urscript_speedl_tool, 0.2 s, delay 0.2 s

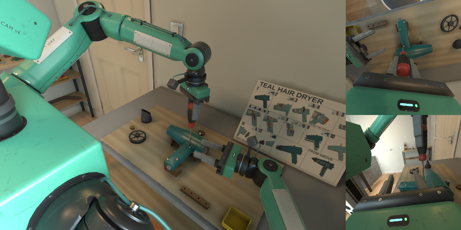R 104 475 472, -87 0 49, 49 1 87, 56. L 75 401 570, 0 100 -1, -47 1 88, 29. Base. Camera 651, 1 58 81, 100 -2 0

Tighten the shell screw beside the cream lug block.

speedl(in_tool([0.000, 0.000, 0.000, 0.00, 0.00, 0.00]), a=5) # right
rq_move(125) # right
speedl(in_tool([-0.005, -0.006, 0.000, 0.01, -0.02, -2.12]), a=5) # left
rq_move(255) # left
set_base([0.000, 0.000, 0.00])
